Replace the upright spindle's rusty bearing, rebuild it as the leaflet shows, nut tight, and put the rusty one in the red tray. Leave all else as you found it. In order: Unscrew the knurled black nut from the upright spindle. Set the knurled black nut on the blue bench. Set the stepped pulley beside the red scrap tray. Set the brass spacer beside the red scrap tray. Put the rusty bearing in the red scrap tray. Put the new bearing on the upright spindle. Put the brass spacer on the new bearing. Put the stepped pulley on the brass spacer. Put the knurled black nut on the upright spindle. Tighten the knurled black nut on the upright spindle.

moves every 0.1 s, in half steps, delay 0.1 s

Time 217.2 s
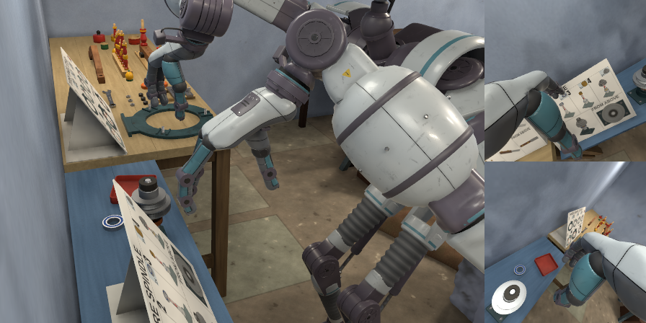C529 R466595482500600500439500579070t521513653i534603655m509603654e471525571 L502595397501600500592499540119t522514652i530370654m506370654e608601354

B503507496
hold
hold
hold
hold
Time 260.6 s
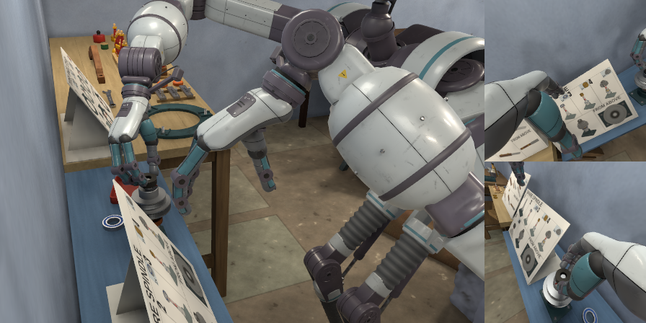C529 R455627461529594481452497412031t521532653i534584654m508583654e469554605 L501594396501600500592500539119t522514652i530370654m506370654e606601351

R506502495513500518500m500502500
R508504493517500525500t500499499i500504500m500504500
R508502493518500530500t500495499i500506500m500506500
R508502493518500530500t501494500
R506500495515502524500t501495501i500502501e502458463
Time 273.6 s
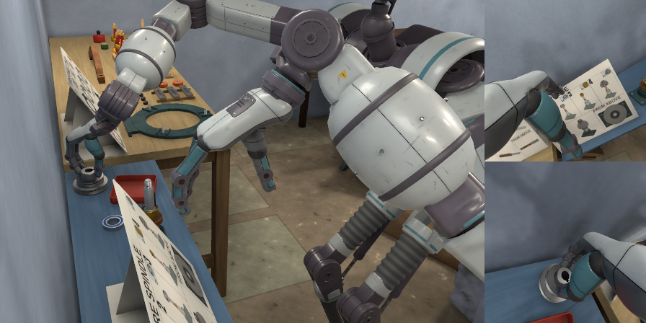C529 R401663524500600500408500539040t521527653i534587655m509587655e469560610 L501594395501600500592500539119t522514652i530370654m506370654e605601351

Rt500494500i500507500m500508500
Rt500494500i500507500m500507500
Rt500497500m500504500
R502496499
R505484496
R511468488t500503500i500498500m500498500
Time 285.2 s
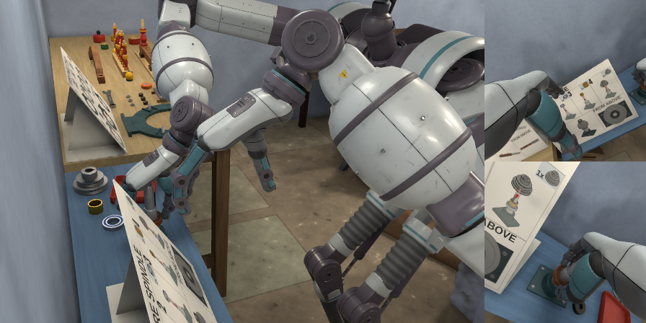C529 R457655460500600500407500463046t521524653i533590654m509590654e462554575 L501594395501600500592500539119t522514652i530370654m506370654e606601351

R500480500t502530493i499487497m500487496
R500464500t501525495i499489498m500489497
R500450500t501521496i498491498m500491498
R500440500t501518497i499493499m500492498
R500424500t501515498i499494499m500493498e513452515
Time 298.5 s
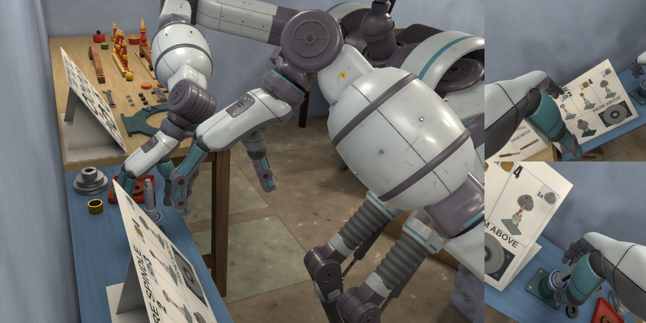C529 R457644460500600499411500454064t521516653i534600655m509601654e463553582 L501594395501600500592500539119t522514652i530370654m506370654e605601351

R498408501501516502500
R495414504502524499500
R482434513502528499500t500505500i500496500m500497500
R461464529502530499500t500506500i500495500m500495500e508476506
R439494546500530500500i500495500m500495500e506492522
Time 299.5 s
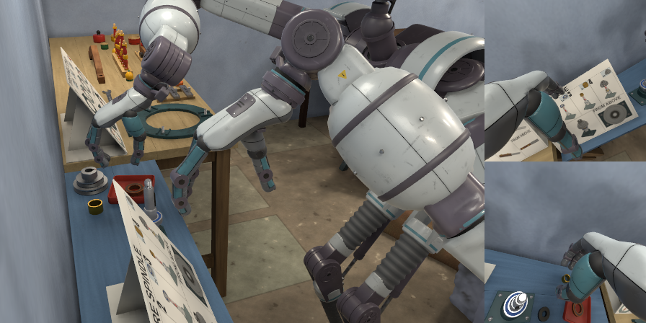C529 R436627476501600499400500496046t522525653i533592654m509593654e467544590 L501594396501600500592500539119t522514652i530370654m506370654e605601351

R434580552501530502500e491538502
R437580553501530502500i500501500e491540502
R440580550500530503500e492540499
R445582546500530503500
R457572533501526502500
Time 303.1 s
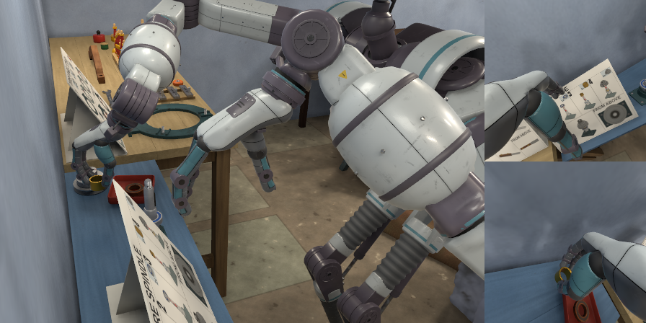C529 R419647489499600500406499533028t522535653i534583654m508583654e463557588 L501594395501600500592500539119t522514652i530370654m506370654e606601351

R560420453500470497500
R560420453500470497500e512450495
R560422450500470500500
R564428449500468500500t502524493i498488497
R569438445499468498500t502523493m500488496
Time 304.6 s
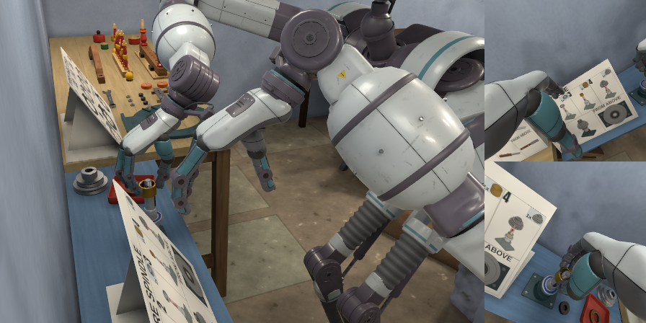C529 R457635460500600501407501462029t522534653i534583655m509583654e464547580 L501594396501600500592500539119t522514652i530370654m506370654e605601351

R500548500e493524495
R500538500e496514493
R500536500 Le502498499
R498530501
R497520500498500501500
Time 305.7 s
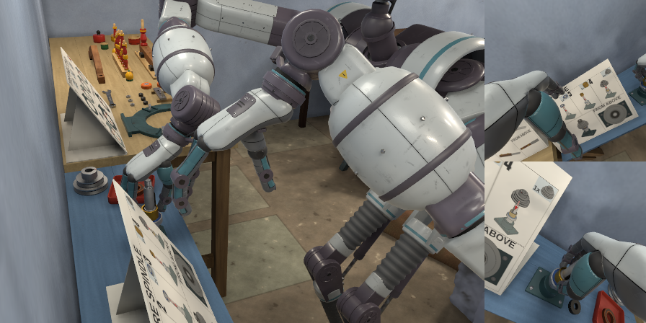C529 R457649460500600500407500463029t522534653i534583654m509583654e462555578 L501594395501600500592500539119t522514652i530370654m506370654e606601351

Rt500499500i500501500m500501500
hold
Ri500501500m500501500
R500500500t500500499i500501500m500501500
R500498500t500498500i500503500m500503500
R500482500t500493500i500508500m500507500
R500462500t500493500i500507500
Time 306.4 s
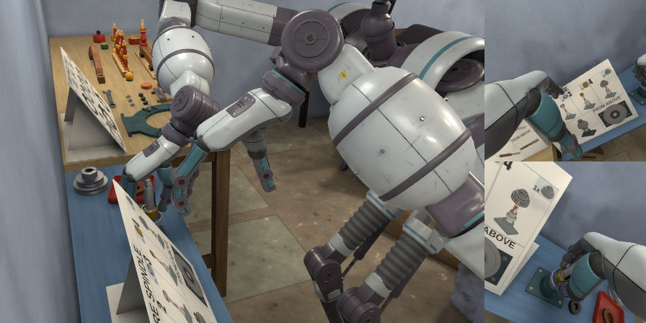C529 R457649460500600500407500463034t521530653i534585654m509586654e462555578 L501594395501600500592500539119t522514652i530370654m506370654e606601351

R500438500t500496500i500504500
R501422502m500501500
R501412502502504499500
R501412502502508499500t500498500i500501500m500501500e514450504
R492424507500514500500t500495500i500504500m500504500e514454504
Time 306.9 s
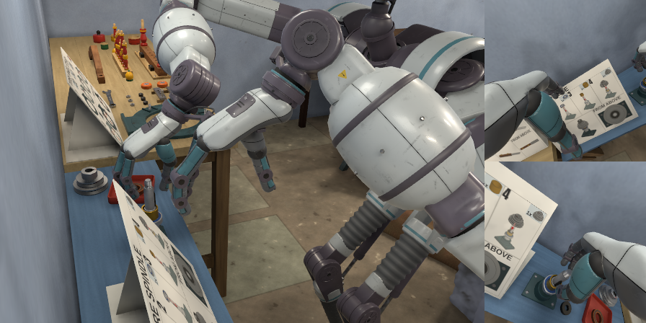C529 R457633460500600500407500464046t521525653i534592654m509592654e464547581 L501594396501600500592500539119t522514652i530370654m506370654e606601351

R483442517500520500500e512464508
R465470539502522499500e508486525
R447492557502522499500e507500542
R433512572500522500500e506514556
R428520579500522500500e507518560
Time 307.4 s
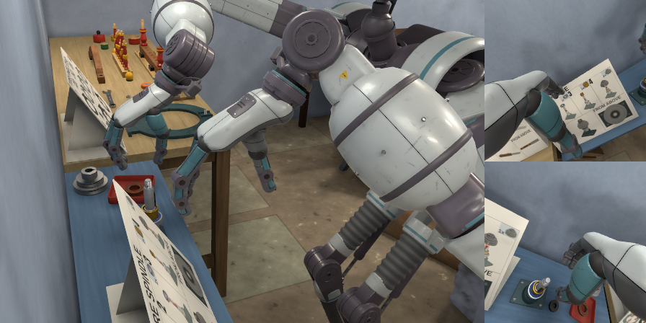C529 R450620467500600500402500480055t521520653i534595654m509595655e467540586 L501594395501600500592500539119t522514652i530370654m506370654e606601351

R430528580501520502500e508520557
R431532579501520502500e508524554
R433536578501522502500e507528547
R434540579500522500500e508526546
R434540579500522500500
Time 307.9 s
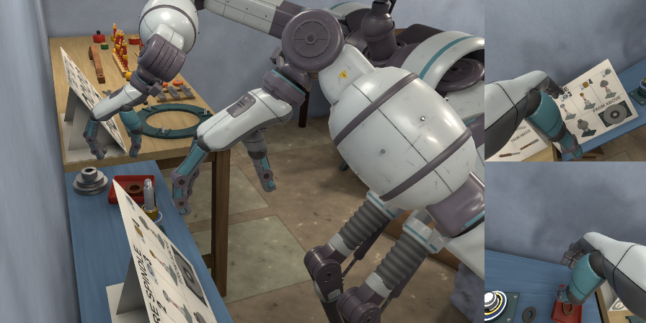C529 R432628488500600500400500499055t521520653i534595654m509596655e469546601 L501594395501600500592500539119t522514652i530370654m506370654e606601351

R434540579501522502500
R435542578501522502500
R434540577500522500500e508522530
R434540577500522500500
R436538575500522503500
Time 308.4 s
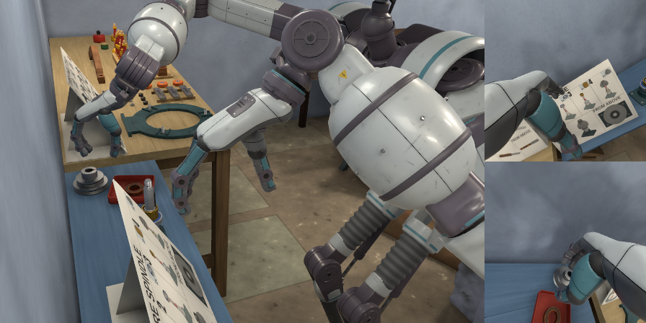C529 R415638509501600500402501519055t521520653i534595654m509596655e471553612 L501594396501600500592500539119t522514652i530370654m506370654e606601351

R445540564500520503500
R457542551501520502500
R472540532501516502500
R485534516501512502500
R495520504
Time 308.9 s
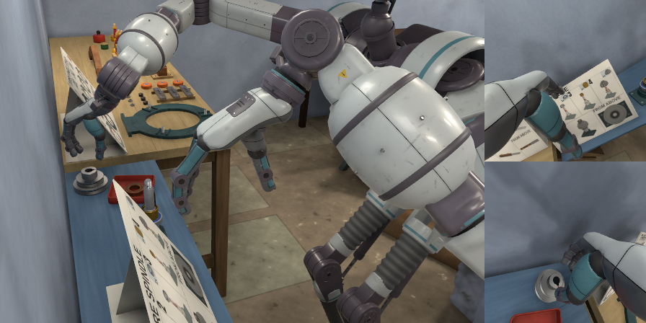C529 R401649524500600500407501536055t521520653i534595654m509596655e472560615 L501594396501600500592500539119t522514652i530370654m506370654e606601351

R500506500
R500498500500502500500
Re500490497
R500500500
hold
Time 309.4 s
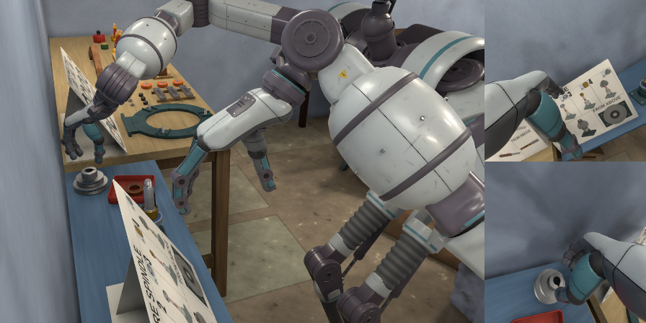C529 R401651525501600500408500539055t521520653i534595654m509596655e471560614 L501594396501600500592500539119t522514652i530370654m506370654e606601351

R500504500
R500516500
R499530498
R497540500
R497542500
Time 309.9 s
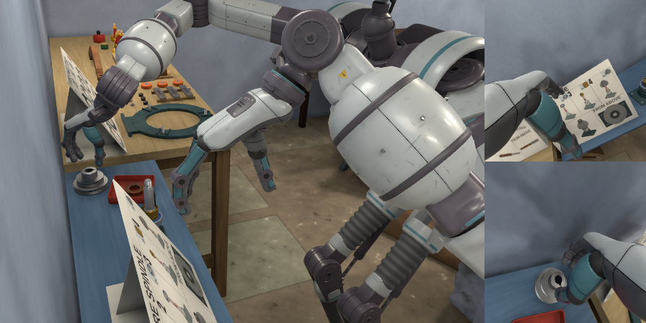C529 R401654525500600500408500539055t521520653i534595654m509596655e471561613 L501594396501600500592500539119t522514652i530370654m506370654e606601351

R500536500
R502524499t500503500i500498500m500498500
R502514499t500506500i500495500m500495500
R500508500t500510500i500492500m500491500
Rt500511500i500490500m500490500
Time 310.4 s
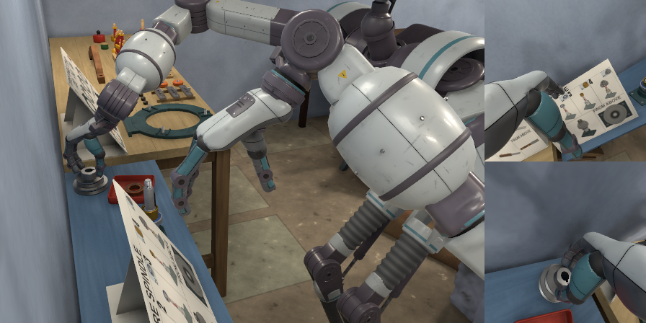C529 R401662524501600500408500539051t521523653i534593654m509593654e470565612 L501594395501600500592500539119t522514652i530370654m506370654e606601351

Rt500503500i499498500m500498500
Rt501513497i499496499m500496498
Rt503526492i498490497m499490495
Rt504535489i498484496m499484494
Rt503532489
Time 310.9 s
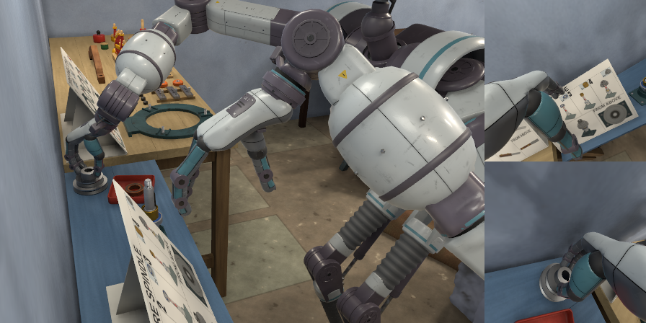C529 R401663524501600500408500539036t522531652i533587654m509587654e470565612 L501594395501600500592500539119t522514652i530370654m506370654e606601351

Rt503534489i498481495m499482494
R500498500
Rm500482494
Rt503535488
hold
hold
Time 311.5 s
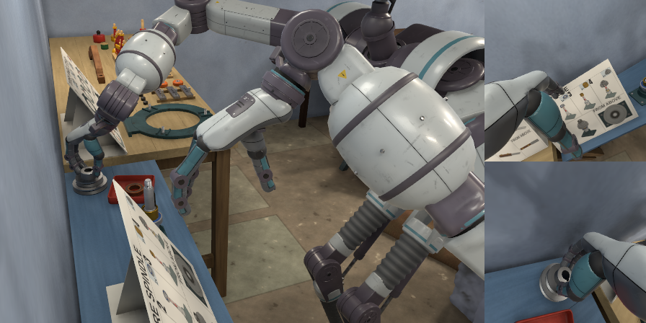C529 R400663525501600500408500539035t522531653i533586654m509586654e470565612 L501594396501600500592500539119t522514652i530370654m506370654e606601351

R500496500
hold
Rt502534489
hold
R502488499
R502472499t502532490i498483496m499484495
R505444496t502531490i498484496
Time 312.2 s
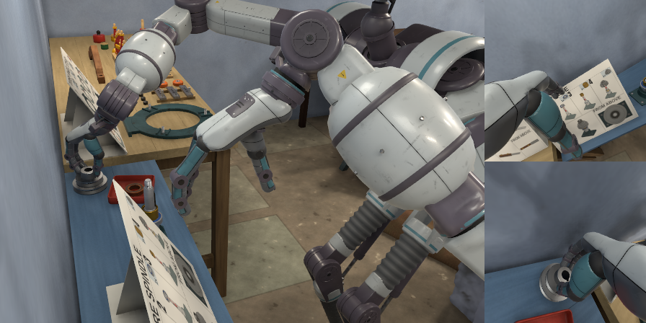C529 R401662524501600500408501539035t522531653i533586654m509586654e470565612 L501594395501600500592499539119t522514652i530370654m506370654e606601351

R512416489m499485495e508464506
R526406472t502529491i499485496e506454498
R541410453t501528492m500486495e500456482
R554420437t501527492i499486496e495460470
R558428430t501526492e491464460
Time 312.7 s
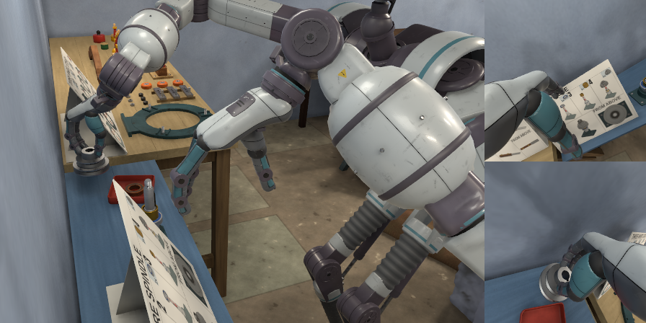C529 R407642518500600500408500539035t521531653i534586654m509586655e471556612 L501594396501600500592500539119t522514652i530370654m506370654e606601351

R561432427t501526493i498487497m499487495e490462453
R563432426e492458451
R563434426t502528492i498486497m499486495e491462444
R563432426e494458444
R564436428e495458440
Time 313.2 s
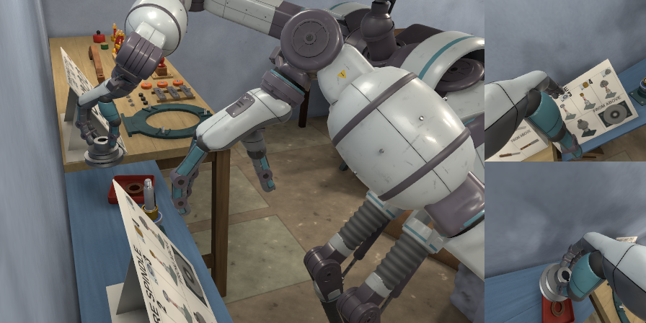C529 R422625499500600500408500539035t521531653i534585655m508586654e469547601 L501594396501600500592499539119t522514652i530370654m506370654e606601351

R563434426
R566440423t502527492i498487496m500487495
R567444422500498500500
R570456420t502526492
R572468418e500472415
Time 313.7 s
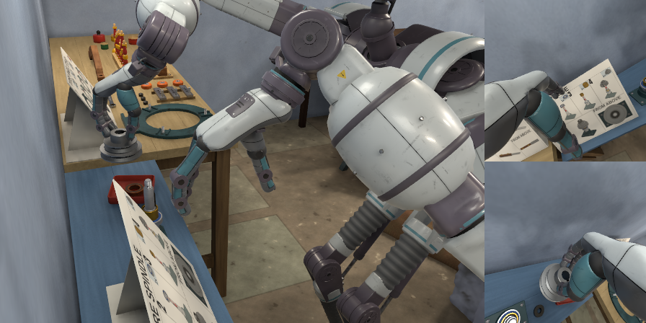C529 R439610479500600500408500539035t521531653i534585654m508586654e468537584 L501594395501600500592499539119t522514652i530370654m506370654e606601351

R572478421t502528491i498486496m500486495e503474412
R566486426t502530491e504480417
R553502443e502494432
R533522465500500500500e497508454
R515540484e493520474
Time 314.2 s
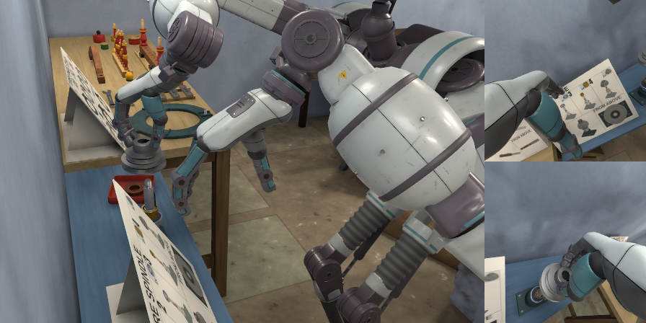C529 R456607461500600500408500539035t521531653i534585654m509586654e468532564 L501594395501600500592499539119t522514652i530370654m506370654e606601351

R503550495e491526484
R500548500e494520490
R500540503
R501530502
R503526500
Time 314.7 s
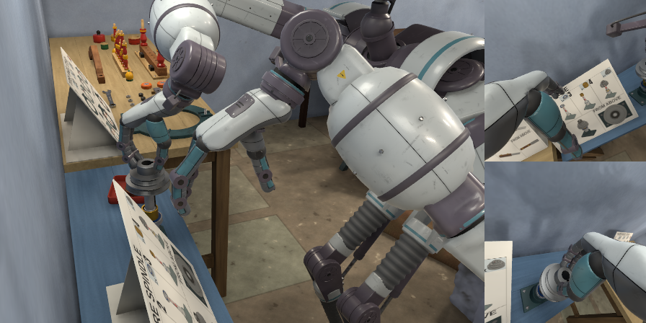C529 R457620460500600500408500539035t521531653i534585654m509586654e466537560 L501594395501600500592499539119t522514652i530370654m506370654e606601351

R500524500
R500524500
R500516500
R501506502
hold
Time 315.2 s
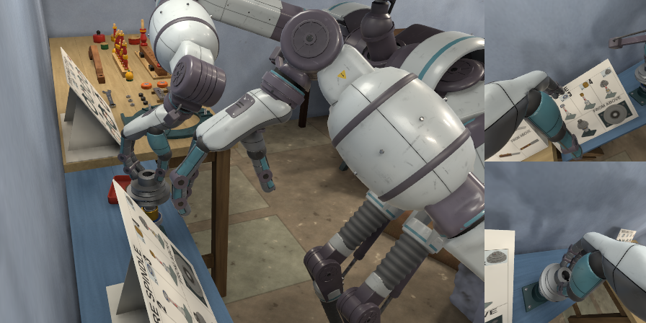C529 R457626460500600500408500539035t521531653i534585654m509586654e465541558 L501594395501600500592499539119t522514652i530370654m506370654e606601351

hold
hold
R500508500
R500522500
R501530502
R501530502
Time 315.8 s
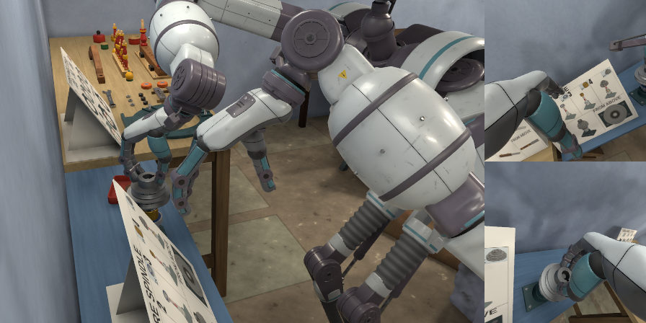C529 R457628460500600500408500539035t521531653i534585654m509586654e465543558 L501594395501600500592500539119t522514652i530370654m506370654e606601351

R501524502
R501516502
R501508502
hold
hold
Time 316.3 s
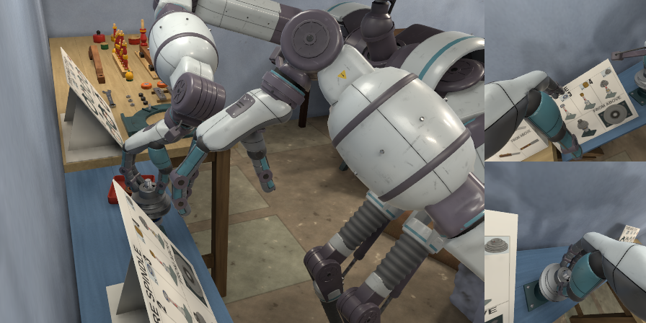C529 R457634460500600500408500539035t521531653i534585654m509586654e464546557 L501594395501600500592499539119t522514652i530370654m506370654e606601351

Rt501522494i498489497m500489496
Rt500508499i499496499m500496499
Rt500499500i500501500m500501500
hold
Ri500501500m500501500
R500496500t500500499
R500480500t500498500i500502500m500503500
R500462500t500493500i500507500m500507500
R501442504t500492500i500507500
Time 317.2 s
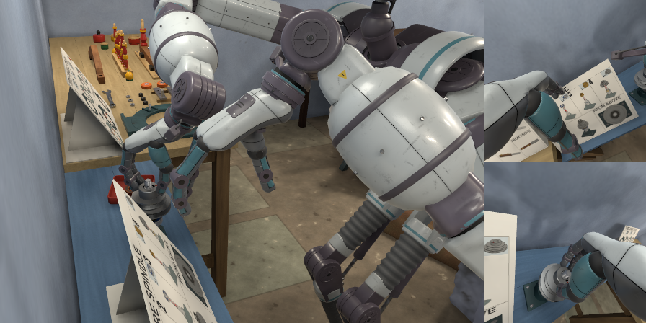C529 R457633460500600500408500539040t521528653i534588654m509588655e464545558 L501594395501600500592499539119t522514652i530370654m506370654e606601351

R499434511t500498500i500501500m500501500
R493448535500494500500t500500501i500499500m500499500e510466547
R488476559500486500500
R485508580502476499500
R482534588502470499500
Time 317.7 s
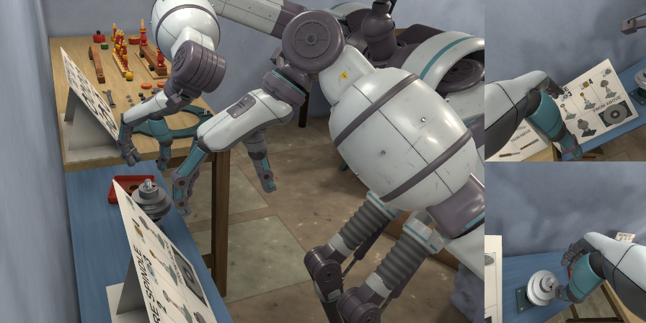C529 R456620466500600500406500534050t521523654i534593655m509593655e466538568 L501594395501600500592500539119t522514652i530370654m506370654e606601351

R484566575500468500500
R489590555499468498500e499548581
R495608534499466498500e498552555
R497610521500466500500
R498610515500466500500
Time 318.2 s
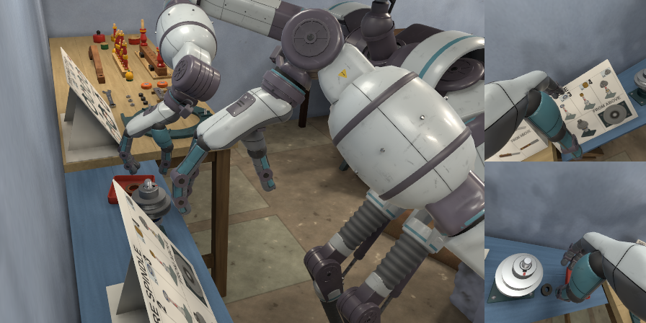C529 R453638483500600500400500506049t521523654i534593655m509593655e466548591 L501594396500600500592500539119t522514652i530370654m506370654e606601351

R495598512498468501500t500500499
R498578510497474500500
R500552503497482500500
R500526500498490501500
hold
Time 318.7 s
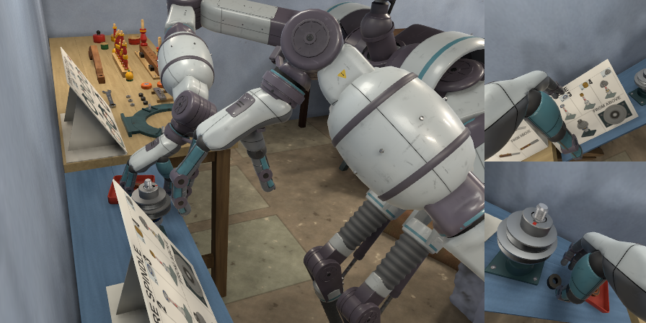C529 R452660486500600500402500481049t521523653i534593655m509593655e465560597 L501594396501600500592500539119t522514652i530370654m506370654e606601351

hold
hold
R497516500e498502494
R496534498
R497542497
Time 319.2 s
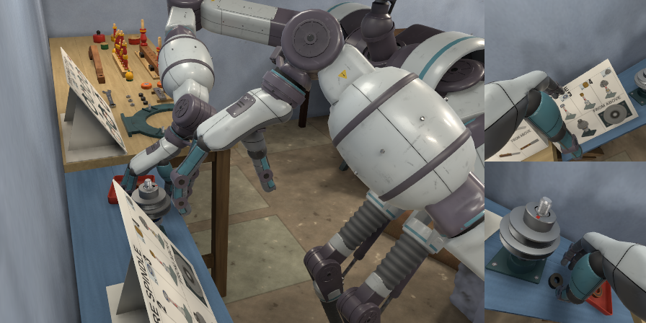C529 R452662486499600500402499479049t521523653i534593655m509593655e465561597 L501594396501600500592500539119t522514652i530370654m506370654e606601351

R497540497
R499534498
R500526500t500501500i500498500m500498500
R501514502t500505500i500495500m500494500
R500506500t500508500i500492500m500491500
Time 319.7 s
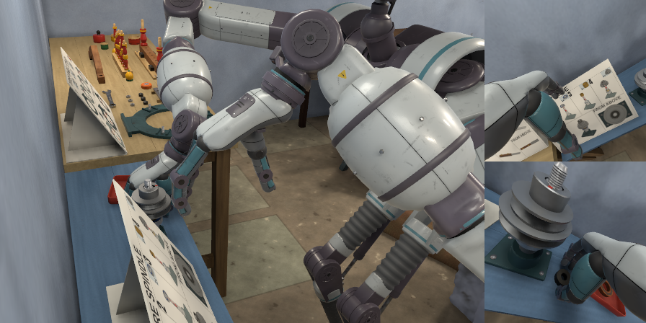C529 R452672486500600500402500479049t521523653i534592655m509592655e464567595 L501594395501600500592500539119t522514652i530370654m506370654e605601351

Rt500510500i500490500m500494500
Rt500508500i500495500m500494500
Rt500498500i499500500m500499500
Rt501511497i499495498m500493497
Rt502525493i498487497m499488495
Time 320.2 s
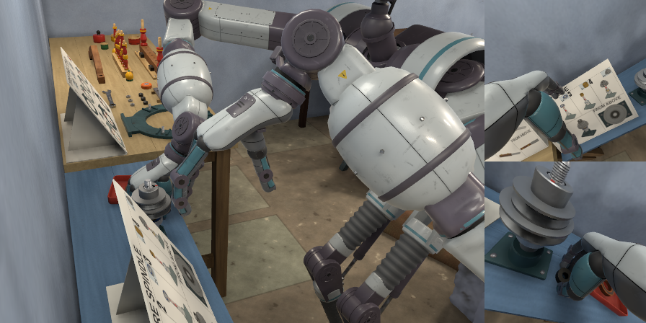C529 R452672486500600500402500479033t521530653i534584655m509584655e463567595 L501594395501600500592500539119t522514652i530370654m506370654e605601351

Rt502525493i499488497
Rt502525493i498487497m499487496
Ri498487496
R500498500
R500486500
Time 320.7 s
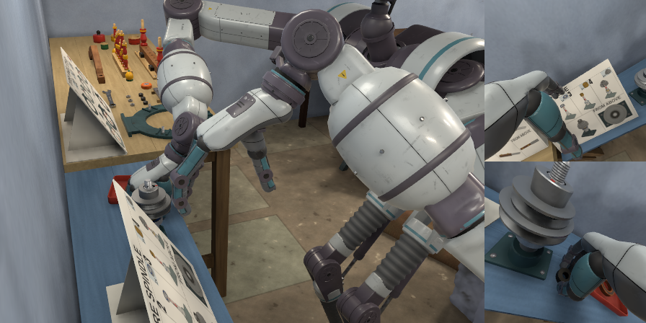C529 R452673486500600500402500479029t522532653i533582654m508582654e463567595 L501594395501600500592500539119t522514652i530370654m506370654e605601351

R500468500
R500446500e506464513
R502430499e506456510
R503418495500500497500t502527492i499486496m500487495e511448512
R505414493t503530490i498485496m500485494e511452509
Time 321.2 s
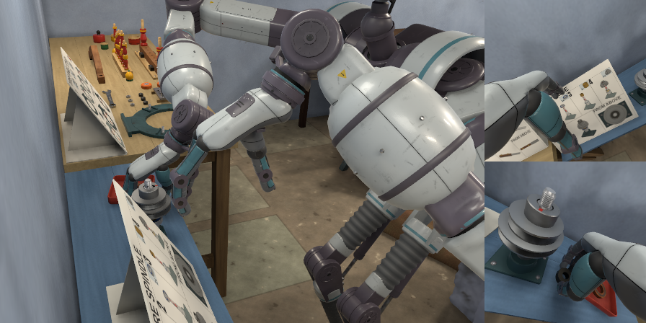C529 R452662486499600500402499479029t522532653i533582654m508582654e465561597 L501594395501600500592500539119t522514652i530370654m506370654e606601351

R502406490t503533489i498483495m500484494e512450508
R501402489i498484495e514442507
R505408488t502531490
R503404482t502529491i498485496m500485495
R504408478500492500500t502527492i498487496m500487495
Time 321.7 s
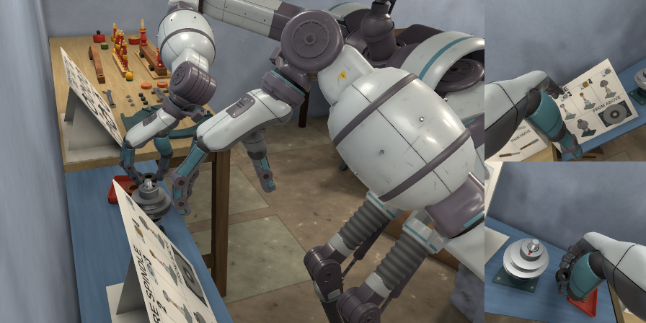C529 R452639483500600500402500479029t521533653i534581654m509582654e468548599 L501594395501600500592500539119t522514652i530370654m506370654e606601351

R506414471500482500500t502524493i498488497m499488495e514454498
R509428452500472500500t502522494i498489497m499489496
R512444438502466499500t502520495i498490497
R512466431502462499500m500490496
R510484433500460500500t501519495i498491497
